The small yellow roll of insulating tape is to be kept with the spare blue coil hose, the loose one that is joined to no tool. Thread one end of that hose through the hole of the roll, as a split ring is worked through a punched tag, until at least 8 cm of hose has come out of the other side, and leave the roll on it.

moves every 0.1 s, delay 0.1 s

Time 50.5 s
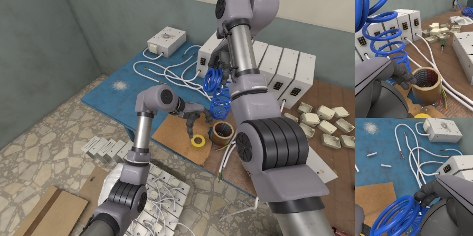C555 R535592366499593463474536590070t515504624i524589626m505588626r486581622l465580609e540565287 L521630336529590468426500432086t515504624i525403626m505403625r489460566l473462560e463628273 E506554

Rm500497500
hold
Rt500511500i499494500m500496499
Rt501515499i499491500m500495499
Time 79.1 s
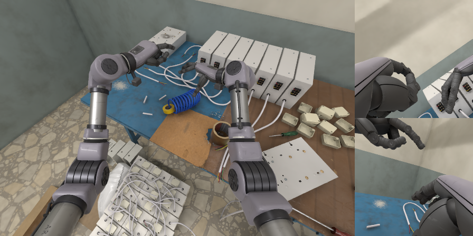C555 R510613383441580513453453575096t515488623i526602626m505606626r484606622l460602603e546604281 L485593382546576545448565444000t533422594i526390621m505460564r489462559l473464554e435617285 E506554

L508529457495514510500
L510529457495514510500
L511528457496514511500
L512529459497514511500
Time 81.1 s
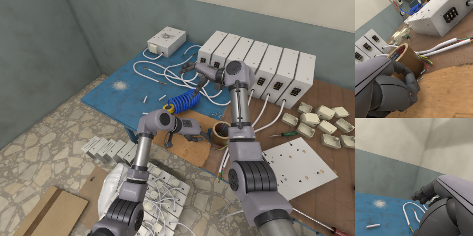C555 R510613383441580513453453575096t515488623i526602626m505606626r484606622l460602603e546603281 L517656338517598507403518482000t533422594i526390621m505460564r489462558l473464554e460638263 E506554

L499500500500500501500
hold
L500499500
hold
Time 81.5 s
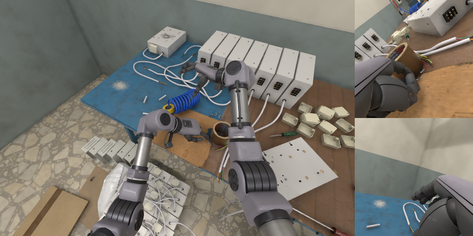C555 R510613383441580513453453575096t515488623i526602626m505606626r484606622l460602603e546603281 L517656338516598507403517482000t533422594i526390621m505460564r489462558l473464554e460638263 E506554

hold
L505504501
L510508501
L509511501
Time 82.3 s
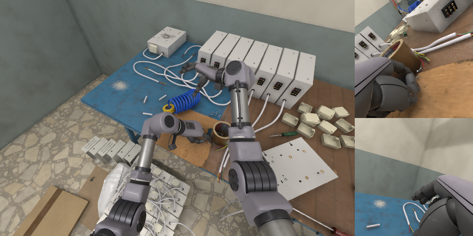C555 R510613383441580513453453575096t515488623i526602626m505606626r484606622l460602603e546603281 L520661338516598507403517482000t533422594i526390621m505460564r489462558l473464554e462638262 E506554

L497500499
L496500498
L497500498
L497500499
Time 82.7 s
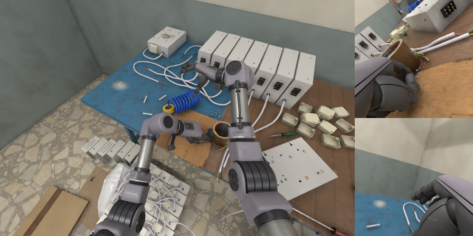C555 R510613383441580513453453575096t515488623i526602626m505606626r484606622l460602603e546603281 L519661337516598507403517482000t533422594i526390621m505460564r489462558l473464554e461639261 E506554

L497500499
hold
L499499499
L499491499
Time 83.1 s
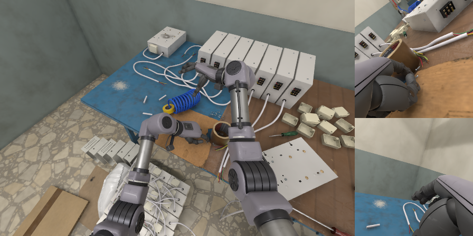C555 R510613383441580513453453575096t515488623i526602626m505606626r484606622l460602603e546603281 L518660337516598507403517482000t533422594i526390621m505460564r489462558l473464554e461639261 E506554

L498482499
L492471499
L484465497
L478461496
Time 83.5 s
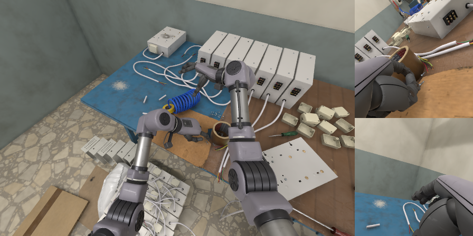C555 R510613383441580513453453575096t515488623i526602626m505606626r484606622l460602603e546603281 L513648336516598508403517482000t533422594i526390621m505460564r489462558l473464554e459638263 E506554

L476461496500500500500
L477461496
L478464496
L482470496
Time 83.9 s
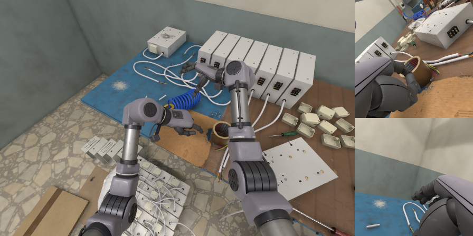C555 R510613383441580513453453575096t515488623i526602626m505606626r484606622l460602603e546603281 L504632334516598508403518482000t533422594i526390621m505460564r489462558l473464554e453635268 E506554

L487478497
L493488498
hold
hold
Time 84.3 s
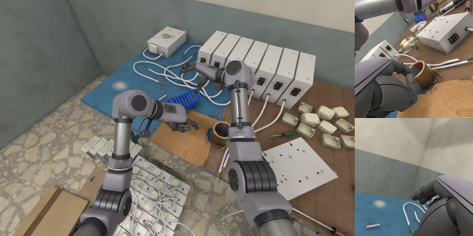C555 R510613383441580513453453575096t515488623i526602626m505606626r484606622l460602603e546603281 L501628333516598508403517482000t533422594i526390621m505460564r489462558l473464554e450634270 E506554

hold
hold
hold
hold
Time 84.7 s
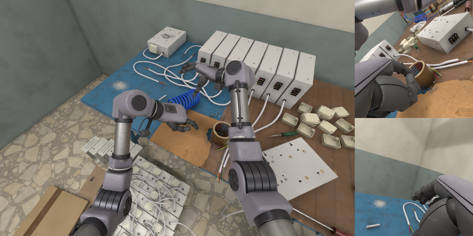C555 R510613383441580513453453575096t515488623i526602626m505606626r484606622l460602603e546603281 L501628333516598508403517482000t533422594i526390621m505460564r489462558l473464554e450634270 E506554

hold
hold
hold
hold
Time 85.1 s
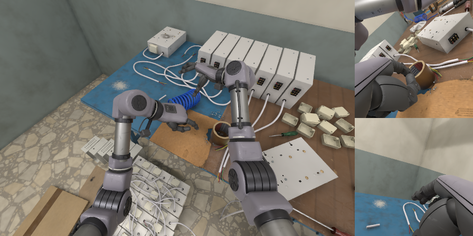C555 R510613383441580513453453575096t515488623i526602626m505606626r484606622l460602603e546603281 L501628333516598507403517482000t533422594i526390621m505460564r489462558l473464554e450634270 E506554

done
